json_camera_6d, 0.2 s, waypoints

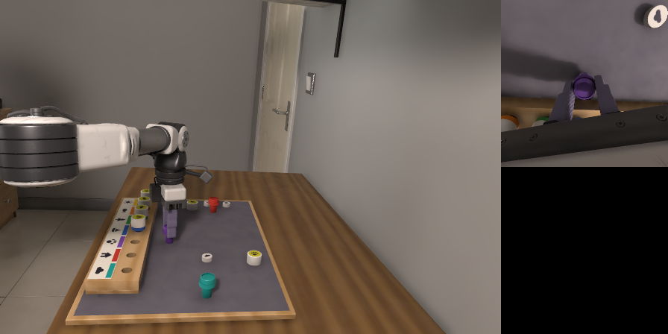R -193 148 905, -7 96 28, 41 29 -87, 30. Base. Camera 459, 9 -96 -28
{"arm": {"position": [-0.193, 0.148, 0.905], "rotation": [0.910, -0.051, 0.413, 0.409, 0.288, -0.866], "gripper": 0.030}, "base": [0.000, 0.000, 0.000]}

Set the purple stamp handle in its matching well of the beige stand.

{"arm": {"position": [-0.193, 0.141, 0.903], "rotation": [0.909, -0.050, 0.413, 0.409, 0.282, -0.868], "gripper": 0.000}, "base": [-0.001, 0.000, 0.000]}
